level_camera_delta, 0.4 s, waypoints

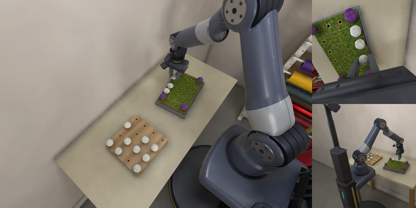R 93 669 575, 0 100 0, -86 0 52, 28. Base. Camera 770, -1 86 52, 100 1 0

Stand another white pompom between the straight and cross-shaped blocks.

R500509500501500500491 B500499500
